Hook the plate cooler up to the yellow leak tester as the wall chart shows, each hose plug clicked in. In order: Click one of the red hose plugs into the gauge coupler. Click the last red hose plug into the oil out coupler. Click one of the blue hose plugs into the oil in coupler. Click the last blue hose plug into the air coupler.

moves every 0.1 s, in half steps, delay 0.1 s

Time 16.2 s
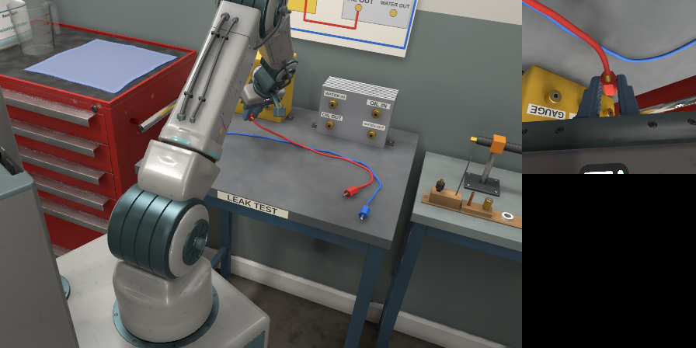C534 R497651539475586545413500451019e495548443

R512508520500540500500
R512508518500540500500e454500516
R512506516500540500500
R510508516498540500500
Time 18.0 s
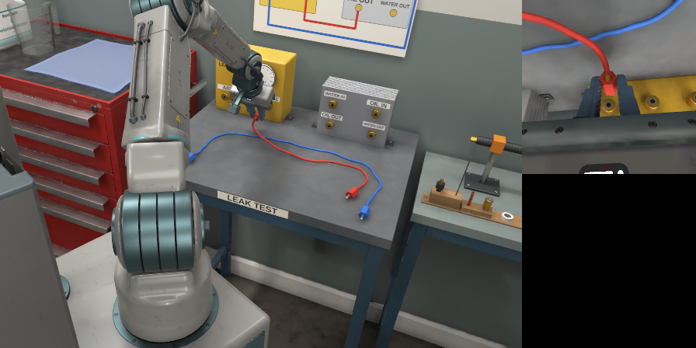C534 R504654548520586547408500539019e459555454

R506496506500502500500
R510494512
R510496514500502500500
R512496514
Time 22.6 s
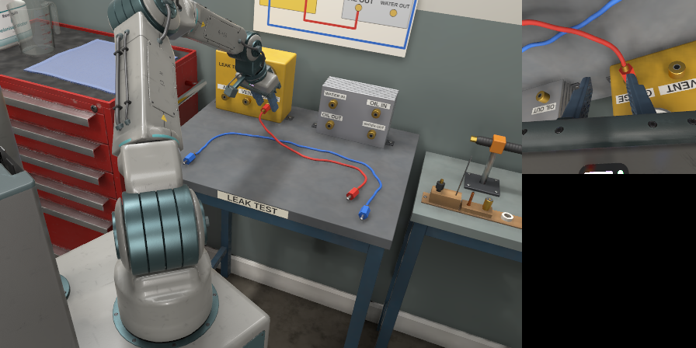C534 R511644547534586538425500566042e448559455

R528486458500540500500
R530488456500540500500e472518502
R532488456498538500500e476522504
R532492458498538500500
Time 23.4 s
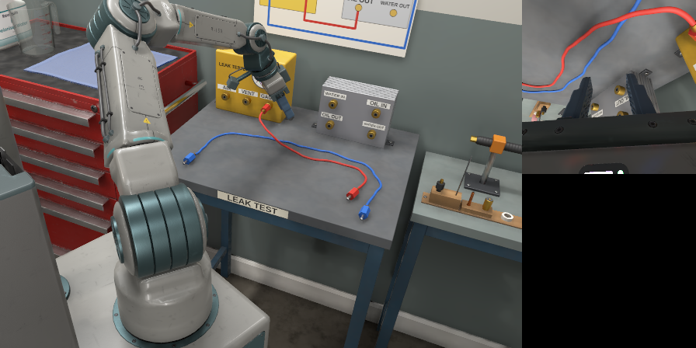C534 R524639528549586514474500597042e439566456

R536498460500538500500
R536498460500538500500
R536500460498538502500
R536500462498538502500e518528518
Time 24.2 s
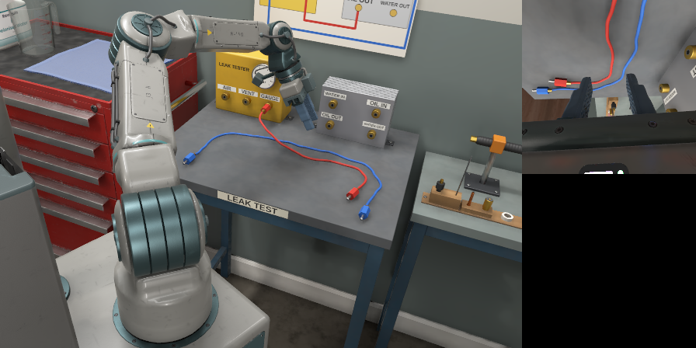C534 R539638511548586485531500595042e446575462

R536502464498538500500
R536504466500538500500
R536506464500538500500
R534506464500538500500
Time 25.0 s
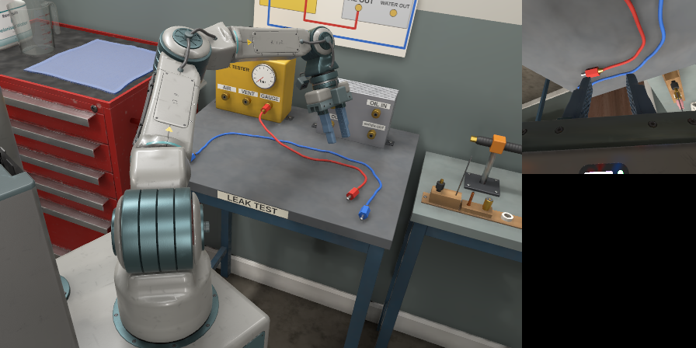C534 R554640496532586461578500563042e465582467

R530506472500538500500
R528508474500538500500
R524508476500536500500
R522510478500538500500
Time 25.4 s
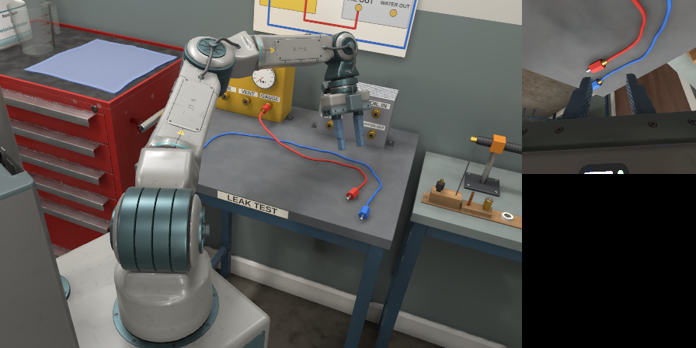C534 R561642489518586452594500535042e479587468

R520508480500538502500
R520508482500538502500
R516508484500538500500
R514510486500538500500
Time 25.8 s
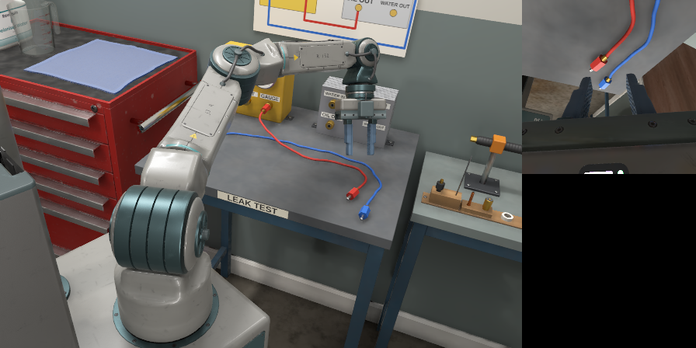C534 R565644486505586449599500510042e488589467

R512510488500538500500
R510510490500538502500
R506508492500538502500
R504508494500538500500
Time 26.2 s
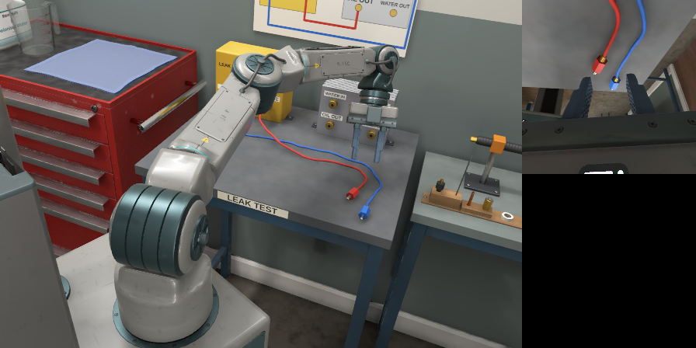C534 R567647483489586450598500478042e502592463

R504508496500538500500
R500506500500536502500
R500506500500534502500
R498504500500526500500
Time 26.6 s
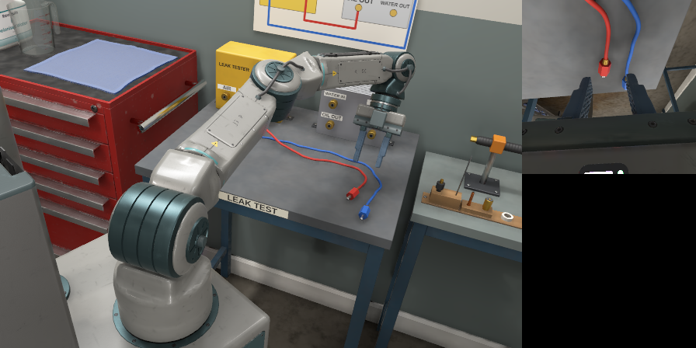C534 R568648482477586455589500455042e508593461

R498502500500516500500
hold
R500500500500502500500
hold
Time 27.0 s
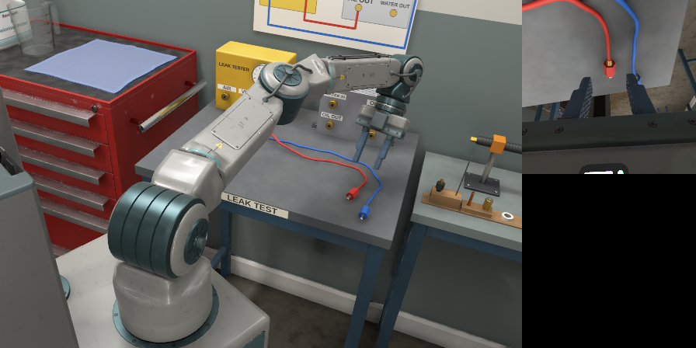C534 R568649482471586458582500443042e511594459

hold
R492514488500502500500
R484530476
R478542470500504500500
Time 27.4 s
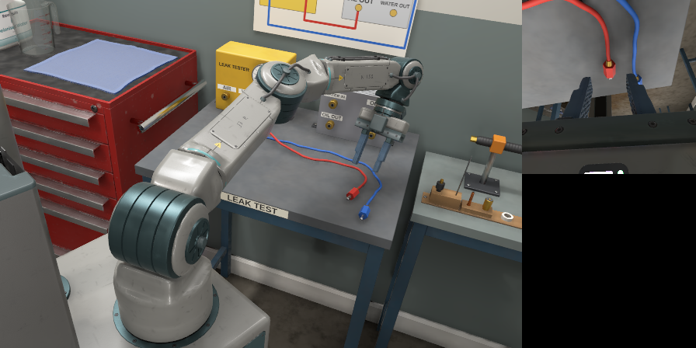C534 R566651481470586459581500442042e509594460

R478548468498504500500
R482548472498504500500
R484540480
R490528488
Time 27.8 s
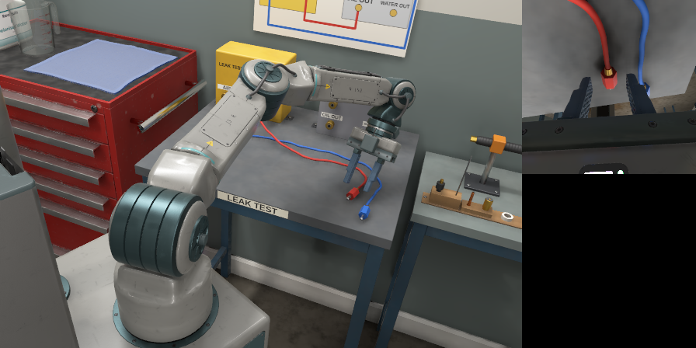C534 R562661475469586459580500440042e501595464

R494516492
hold
hold
R500500500500500502460
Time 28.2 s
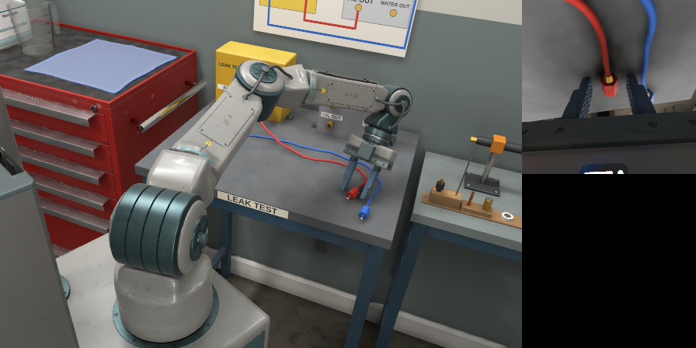C534 R561664473469586459580500440042e499596465

R500500500500500502460
R500500500500500500476
hold
hold
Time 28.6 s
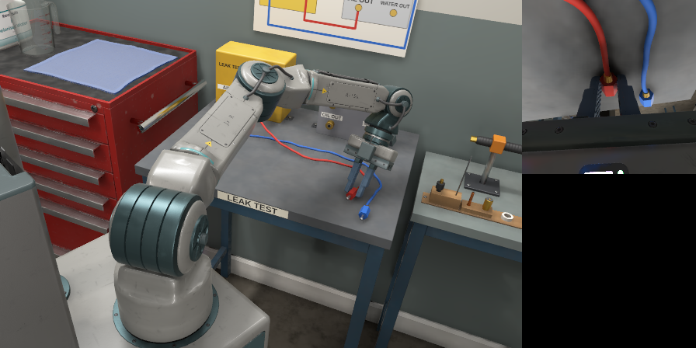C534 R561664473469586459580500440019e499596465

hold
R502494500500498500500
R502488500500494500500
R504478500500486500500
R506470502500478500500
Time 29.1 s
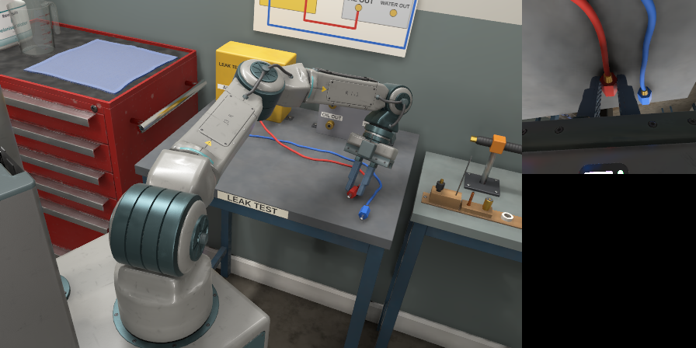C534 R561662473470585458582500443019e499595465

R508466502500470500500
R508468502500464500500
R510468502500462498500
R512470504500462498500
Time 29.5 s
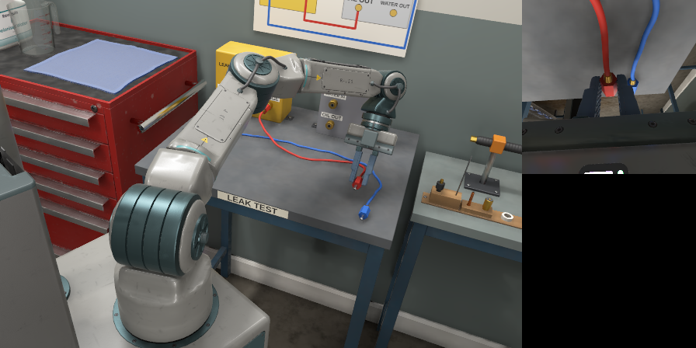C534 R563655474481585452593500463019e496592465

R514474502500462500500
R514478504500460500500
R514480506502460498500
R514482508502460498500
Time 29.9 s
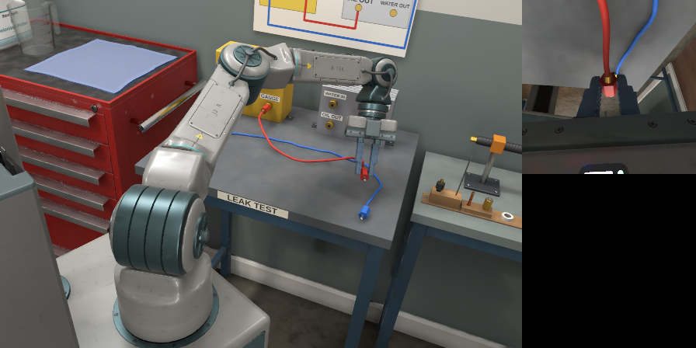C534 R566649475498586448600500495019e489587466

R516484508500460500500e474494504
R516486508500460500500
R514490510500462500500
R512492512500462498500
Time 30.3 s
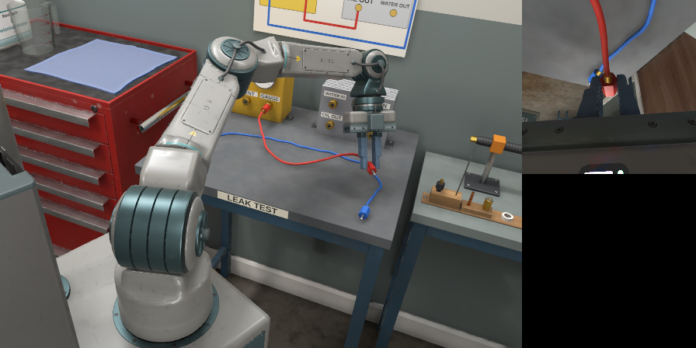C534 R569646476511586450598500522019e485585466

R512498516500460498500
R510500516500460500500
R510502518502462500500
R508506518502462500500
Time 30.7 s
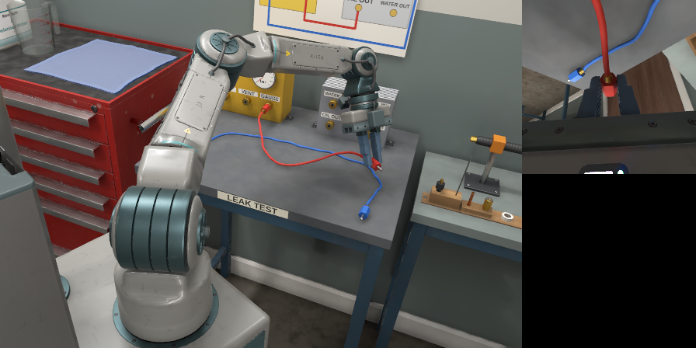C534 R572646480525586455587500549019e480582466

R504506522500460498500
R502506524500460498500
R500508526502462500500
R498508528502462500500
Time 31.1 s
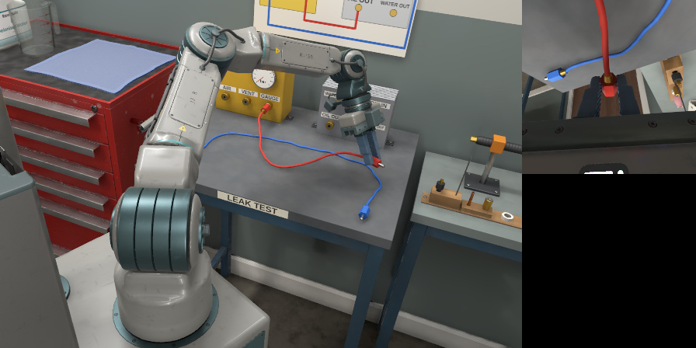C534 R573647485537586464569500573019e474579466

R494508532500460500500
R492510534500460500500e478488496
R492510534500462500500
R488510534502462500500
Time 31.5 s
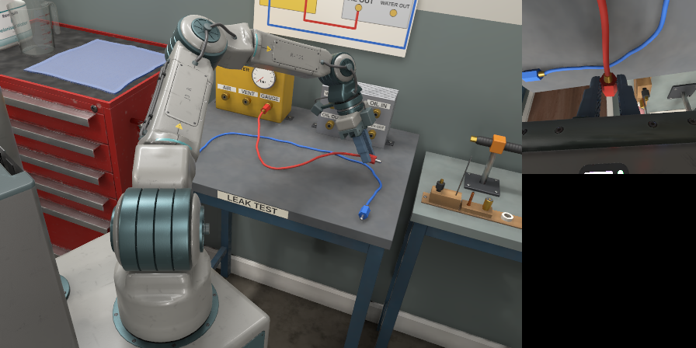C534 R571650492547586478542501591019e469575465

R484510536502460500500
R482512536500460500500
R482510538500462500500
R480510540502462500500
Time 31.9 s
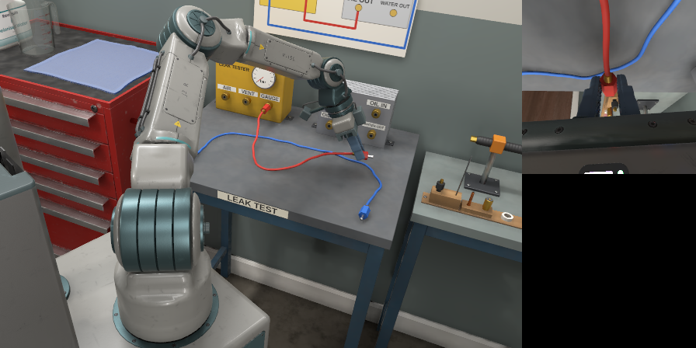C534 R568652500551586493513501599019e467570463

R478508540502460500500
R476508540500460500500
R474508540500460500500
R474508540502462500500
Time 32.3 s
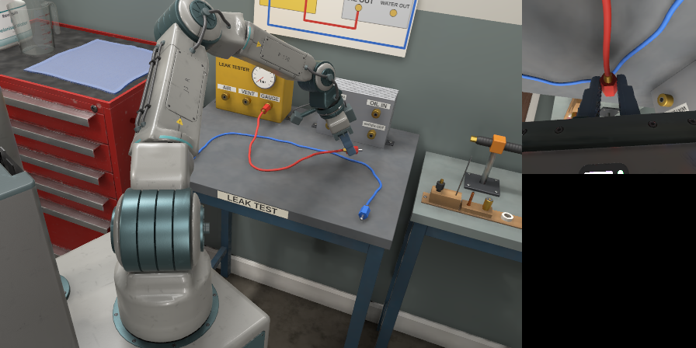C534 R563655509550586508483501599019e468564460

R474506540502462500500
R474504540500460500500
R474504538500460500500
R476504534502462500500
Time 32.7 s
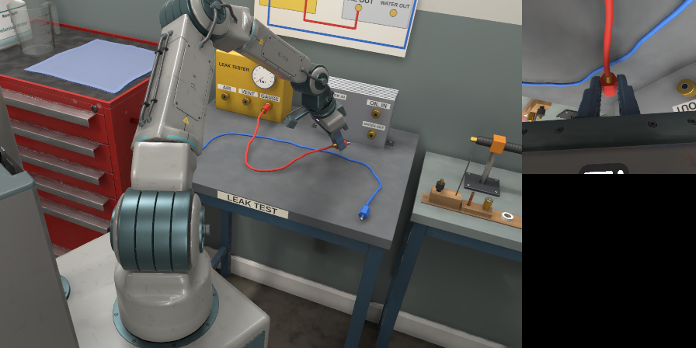C534 R557656518546586522455501589019e472559457

R476502532502462500500
R478502528500460500500
R480502526500460500500
R482502524500460500500
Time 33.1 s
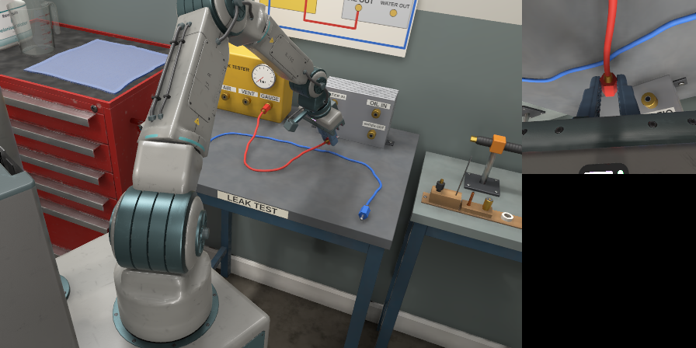C534 R552657525537586535431500573019e482554452

R484500520500460500500
R486498518502462500500
R490498514502464500500
R492498510500466500500
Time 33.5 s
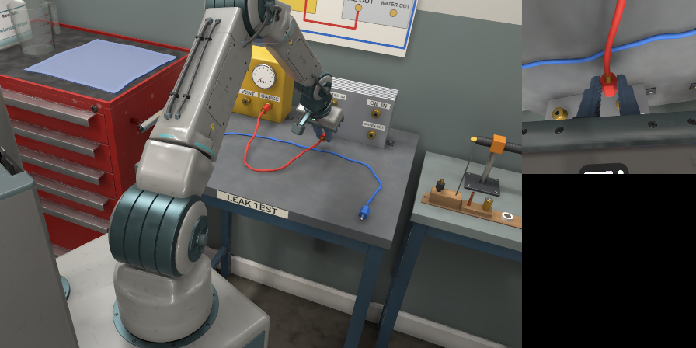C534 R549658528527586543415500553019e491551448

R496498506500476500500
R498498504500486500500
R498500502500492500500
R500500500
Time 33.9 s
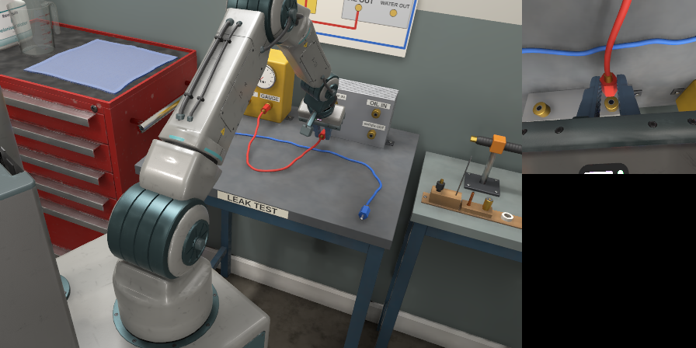C534 R548657530520586547408500539019e500551444

hold
hold
R504500508
R508500518500498500500
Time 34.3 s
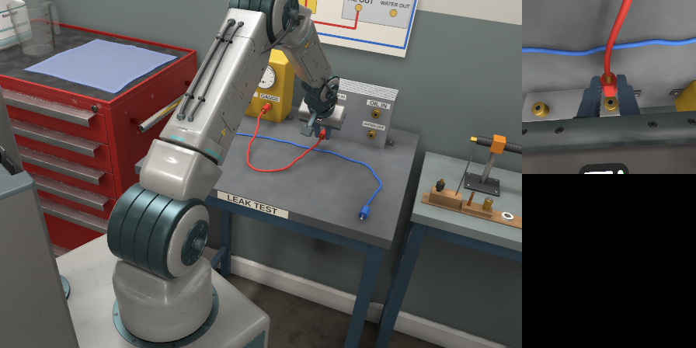C534 R548657530520586547408500538019e500551443

R510500522
R510498520500498500500
R508498518
R506498518
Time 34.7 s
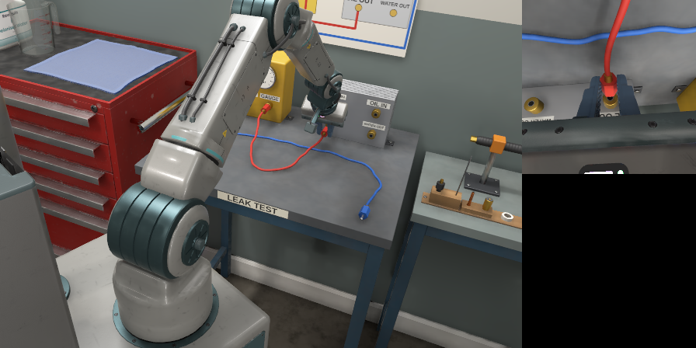C534 R550657534519586547407500537019e501554446

R506500516
R506500512
R502500510
hold
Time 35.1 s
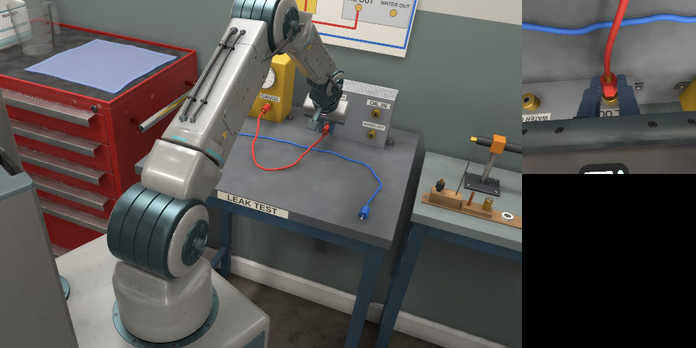C534 R551657537519587546407500537019e501557448

R502500506
hold
R502500506
R504498512502498500500
R508498520
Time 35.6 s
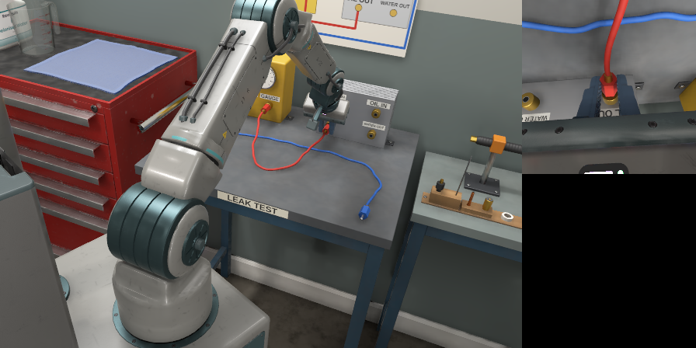C534 R552657537519587547407500537019e502557448

R508498524
R510498530506500498500
R512498534
R512498532
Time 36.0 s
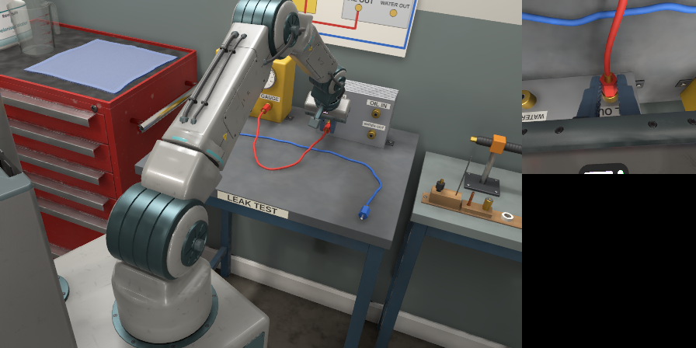C534 R552657539518587546407500536019e502559449

R512496532
hold
R508498522
R504498512508498496500
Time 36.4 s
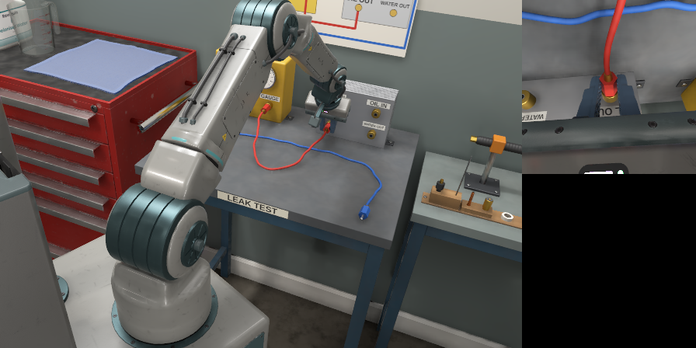C534 R553657539518587545407500537019e502560450

R500498502
R498498496504498498500
R496498496
R496498496
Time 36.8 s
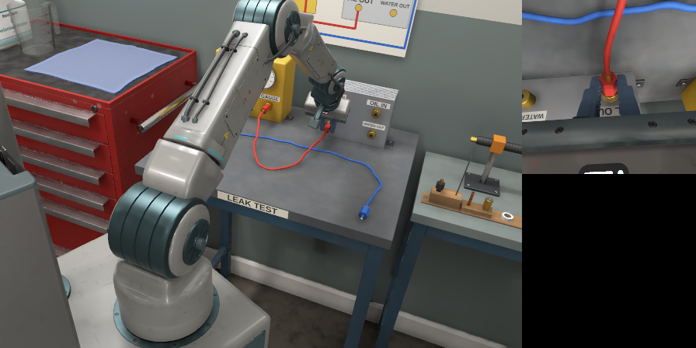C534 R553657539518586547407500536019e502558449

hold
hold
R496498498500500500523
R498498500
hold
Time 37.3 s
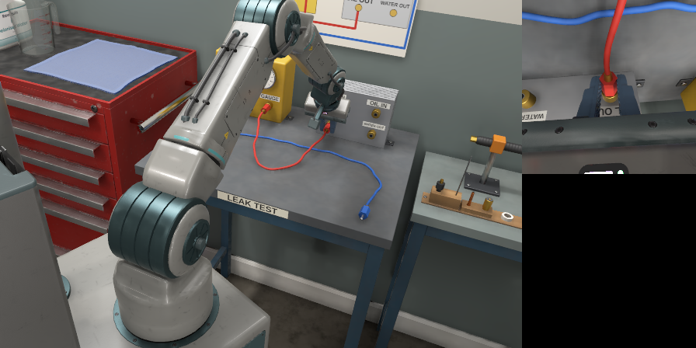C534 R552657539519586547407500537028e502558449

R502500500
hold
hold
hold
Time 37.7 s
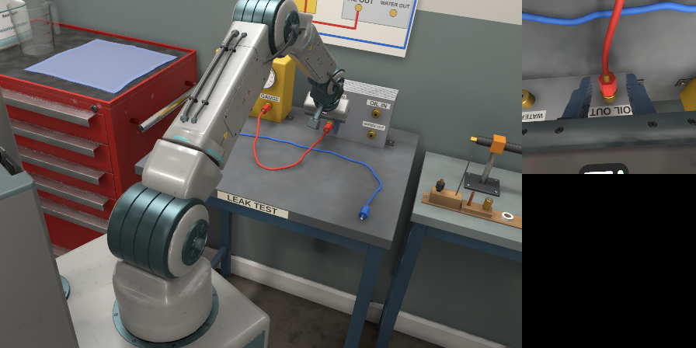C534 R552657539519586547407500536042e502558449

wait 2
R500496496500504500500
R498490490500508500500
R496482482500516502500
R496478474500524502500
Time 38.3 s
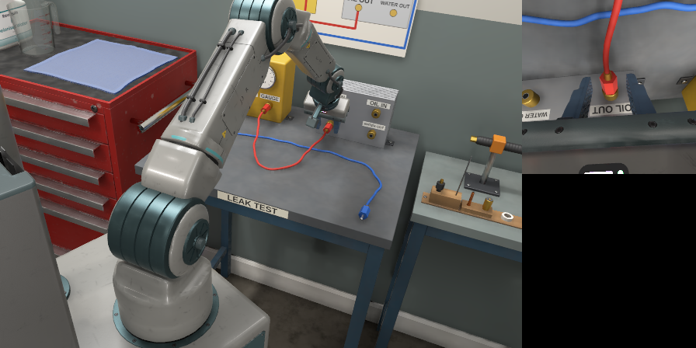C534 R552655537521586546409500542042e499556448

R498474470500532500500
R498476466498538500500e428482510
R500478466498540500500e426490512
R504480464500540500500e432494512
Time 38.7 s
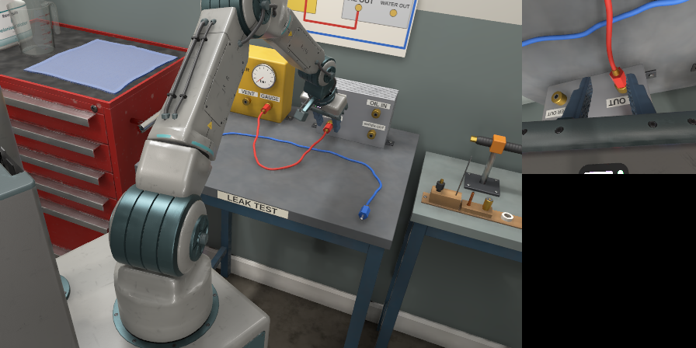C534 R552650531531586540421500562042e489552449

R506482462500538500500
R506482460500538500500
R508486460498540500500
R508486460498540500500
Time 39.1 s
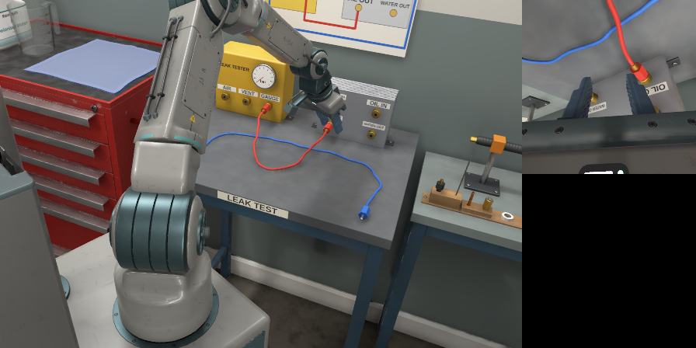C534 R553646523542586530443500582042e476551451

R510488458498538500500
R510490458500538500500
R512492458500538500500
R512492458498538500500
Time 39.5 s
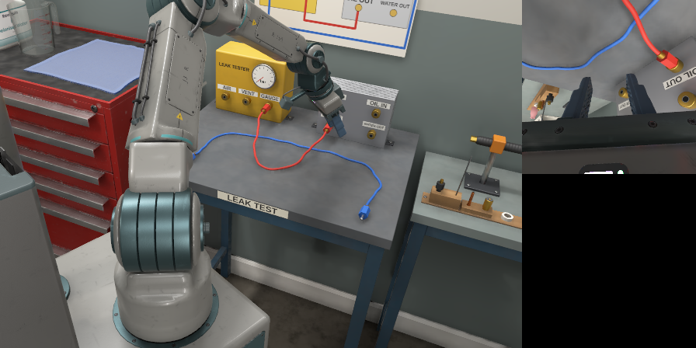C534 R555643514548586516469500595042e467553453

R512492456498540500500
R512494458500540500500
R514496458500538500500
R514496456498538500500
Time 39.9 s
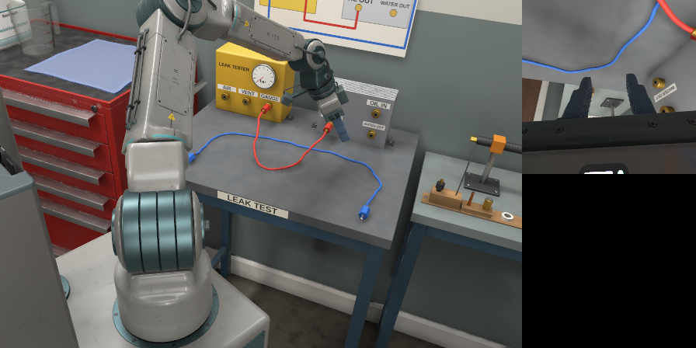C534 R558641503551586500501500600042e461558456

R514496458498538500500e492528516
R514498458500538500500e496528516
R514500458500540500500
R514500458500540502500
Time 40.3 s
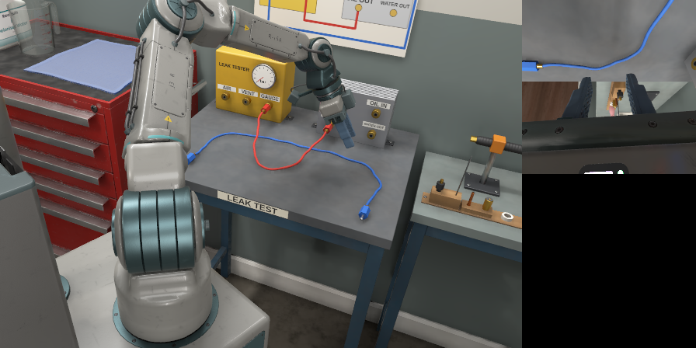C534 R561640494549586485530500595042e460564459

R514502458498538502500
R516502458498538500500
R514504458500538500500
R514504460500538500500
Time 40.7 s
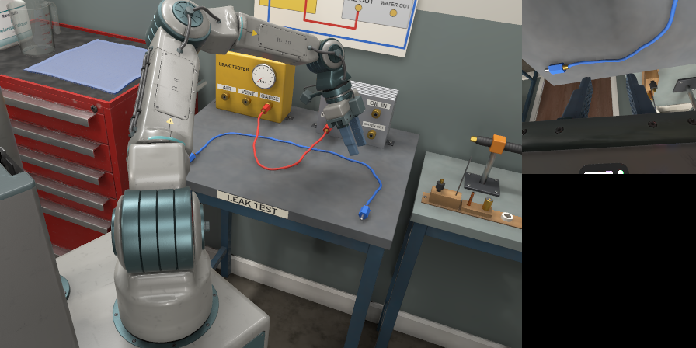C534 R564641486544586473553500585042e463567461

R514506460498538500500
R514506462498540500500
R512506466500540500500
R512508468500538500500
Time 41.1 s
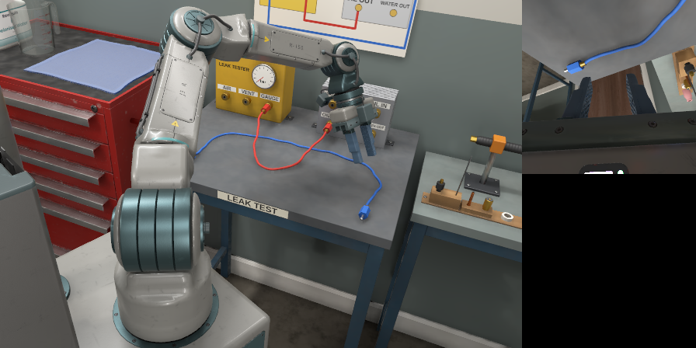C534 R566642478534586461576500565042e468572463

R510508470500538500500
R508510474500538502500e534528508
R508510476500538502500
R506510478498538500500
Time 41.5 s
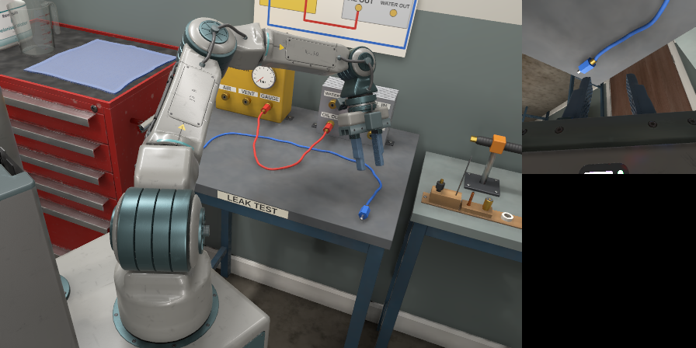C534 R568644471520586452593500538042e477578465

R504508480498540500500
R504510482500540500500
R504510486500538502500
R500510490500538502500
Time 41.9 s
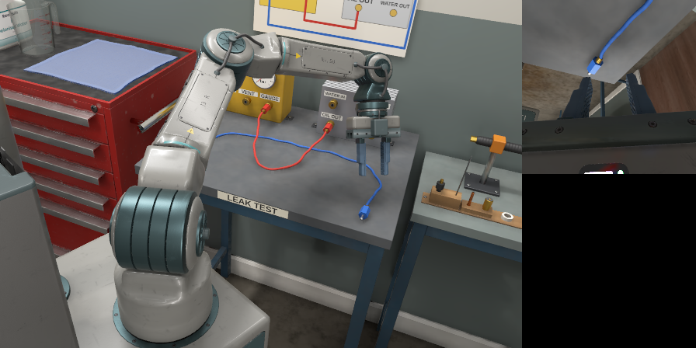C534 R569646468505585448600500509042e486582465

R498510494500538500500
R498510496500538500500
R496508496500538502500
R496506498500536502500
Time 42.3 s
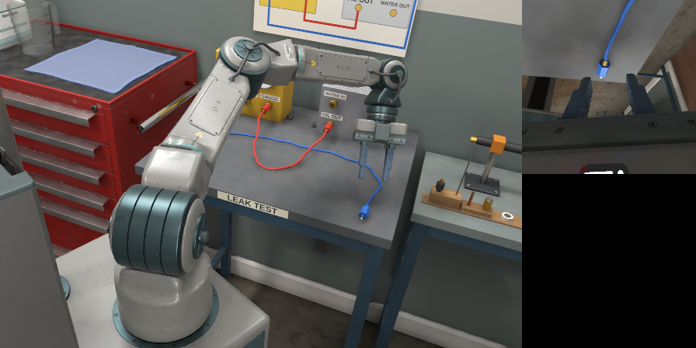C534 R569648467492585449599500484042e491584465

R498504500500526500500
R498502500500516500500
R498500500500508500500
R500500500
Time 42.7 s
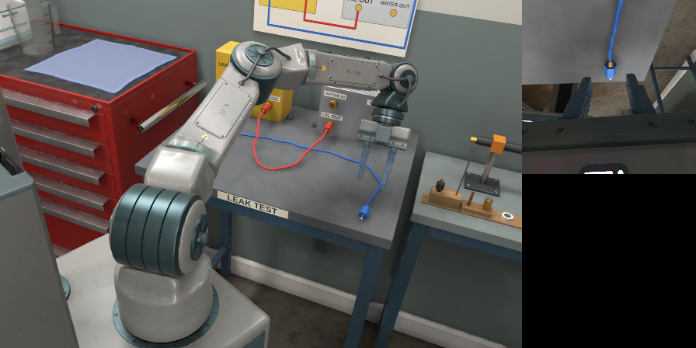C534 R568649466483585451594500467042e497586463

hold
hold
R498512486500504500500
R494524472498508500500e492512506
R490538462498508500500e488518510
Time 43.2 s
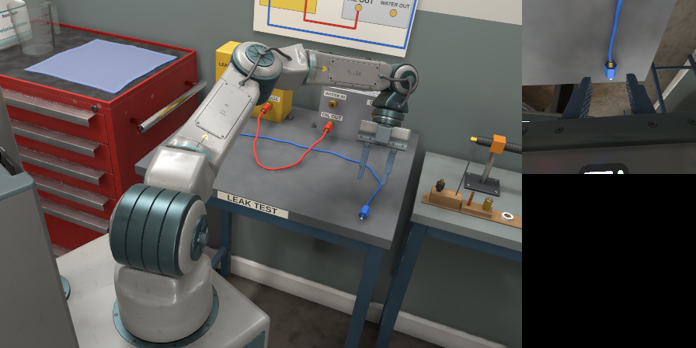C534 R568650465482585451594500465042e497586463

R488548462500508500500
R488546468500508502500
R492538476498506502500
R496526484498504500500
